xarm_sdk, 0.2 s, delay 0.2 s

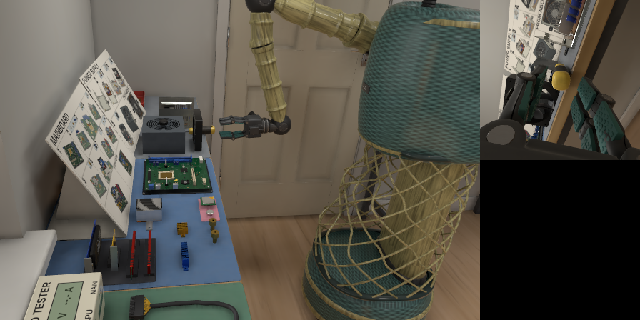R 681 -141 23, 99 8 -8, -8 -1 -100, 46. Base. Camera 807 1333 638, -12 -88 -45, -99 10 7
arm.set_servo_cartesian([681.2, -141.0, 22.7, -94.4, -0.3, -85.5])
arm.set_gripper_position(347)
base.move(0.0, 0.0, 0.0)

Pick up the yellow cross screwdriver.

arm.set_servo_cartesian([684.2, -139.2, 19.5, -94.4, -0.2, -85.3])
base.move(0.1, 0.0, 0.0)
